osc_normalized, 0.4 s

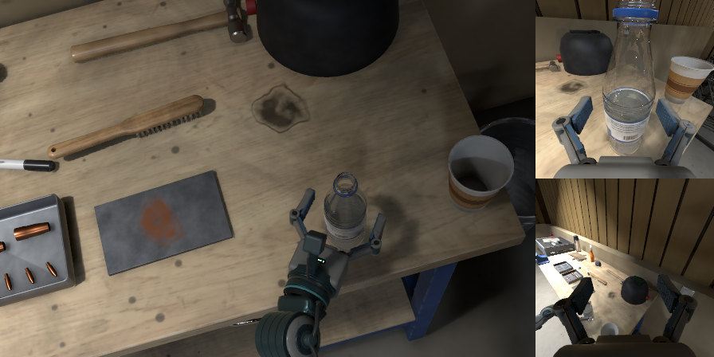R 399 -347 539, 95 31 -7, 32 -94 11, 96. L 569 -87 82, 49 -86 -15, -87 -50 0, 96. Camera 258 172 1066, 38 -18 -91, -60 -80 -10

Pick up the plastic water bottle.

[0.000, 0.000, 0.000, 0.000, 0.000, 0.000, -1.00, -0.001, 0.000, -0.003, 0.000, 0.000, 0.000, -0.17]
